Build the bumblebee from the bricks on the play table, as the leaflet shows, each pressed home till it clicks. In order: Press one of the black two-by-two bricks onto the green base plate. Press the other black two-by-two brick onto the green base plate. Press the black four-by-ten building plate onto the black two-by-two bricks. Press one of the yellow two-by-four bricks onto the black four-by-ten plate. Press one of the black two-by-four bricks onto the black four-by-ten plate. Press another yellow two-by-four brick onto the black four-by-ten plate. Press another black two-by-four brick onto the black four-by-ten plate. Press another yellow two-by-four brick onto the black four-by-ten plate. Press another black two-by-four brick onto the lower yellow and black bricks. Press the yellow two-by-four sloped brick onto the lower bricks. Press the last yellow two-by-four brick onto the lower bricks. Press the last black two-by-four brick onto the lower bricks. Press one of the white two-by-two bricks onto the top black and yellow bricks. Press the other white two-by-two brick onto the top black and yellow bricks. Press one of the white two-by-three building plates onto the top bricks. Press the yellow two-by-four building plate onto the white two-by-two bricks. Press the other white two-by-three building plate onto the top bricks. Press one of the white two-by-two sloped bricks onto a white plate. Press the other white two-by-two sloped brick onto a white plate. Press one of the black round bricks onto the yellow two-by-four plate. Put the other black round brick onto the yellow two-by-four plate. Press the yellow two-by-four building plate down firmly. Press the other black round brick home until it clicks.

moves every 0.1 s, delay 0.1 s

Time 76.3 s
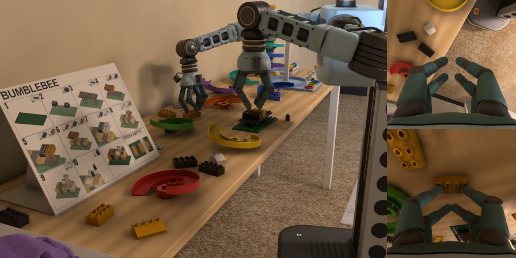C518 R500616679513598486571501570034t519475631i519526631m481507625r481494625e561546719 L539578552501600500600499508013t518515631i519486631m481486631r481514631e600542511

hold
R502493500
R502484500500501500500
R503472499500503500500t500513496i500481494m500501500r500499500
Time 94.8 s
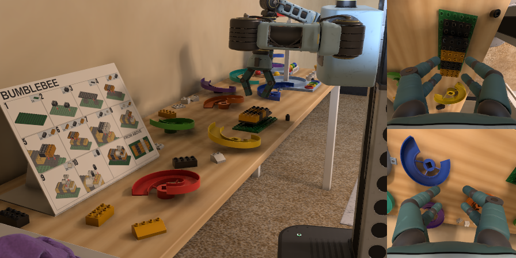C518 R575578745498600499482499402040t518472631i519528631m481527631r481473631e645550761 L555597660493599487593502464044t519532632i519472632m481472631r481528631e537538592

L470492475499459500500
L470495475499458500500
L471497475499458500500
L470498475499459500500
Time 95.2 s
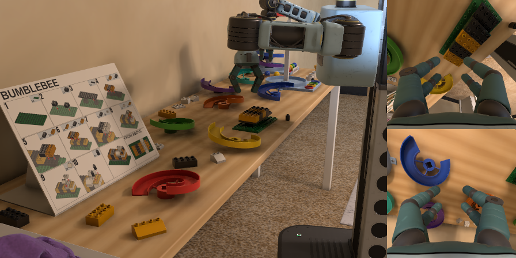C518 R574578745498600499482499402040t518472631i519528631m481527631r481473631e645550761 L543591650501599485598502517041t518529632i519472631m481472631r481528631e536537582

L470499475499459500500
L470500475499459500500
L471500474499459499500
L471500474499459499500
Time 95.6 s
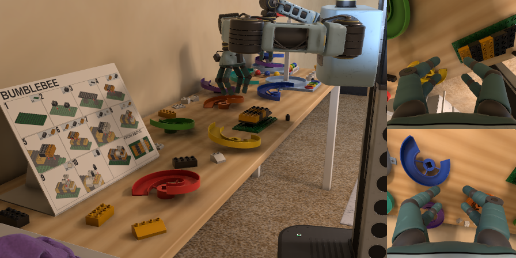C518 R574578745498600499482499402040t518472631i519528631m481527631r481473631e646550761 L532591641510599486577501564041t518529632i519472631m481472631r481528631e536538573

L471500474499459499500
L470500475500459500500
L470501475500459500500
L471501475500459500500
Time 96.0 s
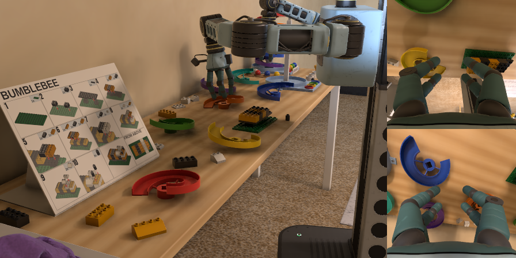C518 R574578745498600499482499402040t518472631i519528631m481527631r481473631e646550761 L522591632517598493535501594041t518529632i519472631m481472631r481528631e537539564

L471501474500459500500
L471500474500460500500e506499481
L471501474500463500500e505498485
L471501474500467499500
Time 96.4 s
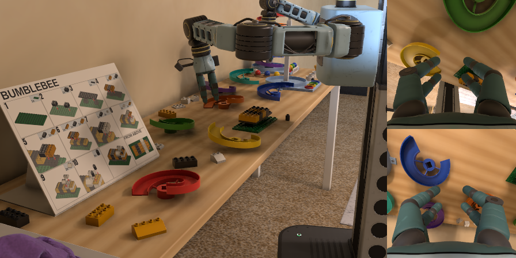C518 R574578745498600499482499402040t518472631i519528631m481527631r481473631e646550761 L511591623519598502484501599041t518529632i519472631m481472631r481528631e540540556

L471501475500475500500
L473500477500482500500
L479500481500490501500
L485500486500495501500
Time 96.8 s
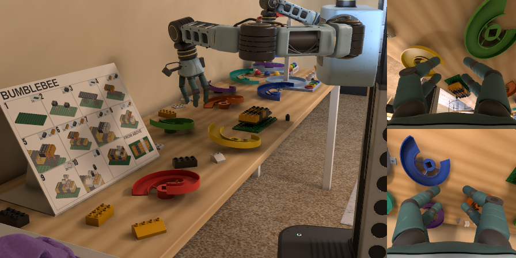C518 R574578745498600499482499402040t518472631i519528631m481527631r481473631e646550761 L501592615518598509452501588041t518529632i519472631m481472631r481528631e541539552

L492500492
hold
hold
hold
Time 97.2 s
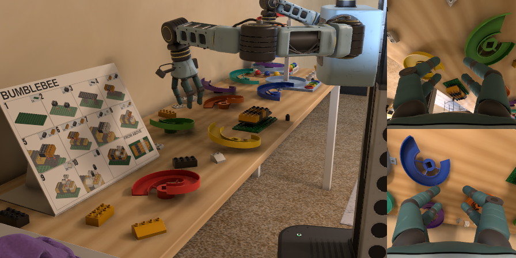C518 R574578745498600500482499402040t518472631i519528631m481527631r481473631e646550761 L496592611517598510448501585041t518529632i519472631m481472631r481528631e541539552

B500500499
B500501492
B500504480
B501507465
B501510451
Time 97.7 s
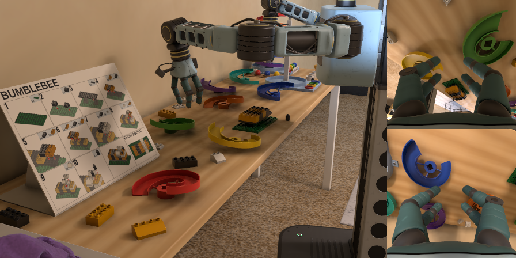C518 R577578746498600499479499402040t518472631i519528631m481527631r481473631e649550760 L496592614517598509450501587041t518529632i519472631m481472631r481528631e539539553

B501511440
B502513432
B502514428
B502514427
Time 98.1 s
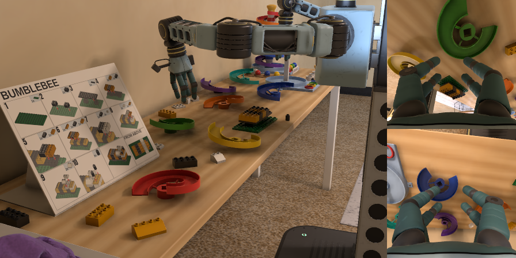C518 R592578749498600500465499406040t518472631i519528631m481527631r481473631e668550751 L493592630518598507463501593041t518529632i519472631m481472631r481528631e525539566

B502513429
B502512435
B501511443
B501509454
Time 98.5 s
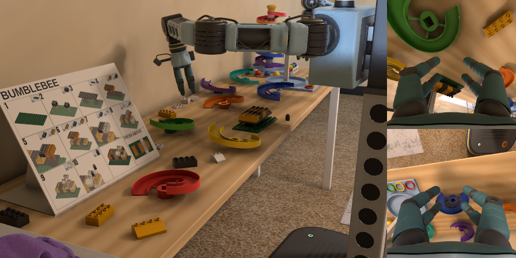C518 R618578749498600500444499417040t518472631i519528631m481527631r481473631e690550735 L493592657519598502486501599041t518529632i519472631m481472631r481528631e511539585

B501506468
B500503483
hold
hold
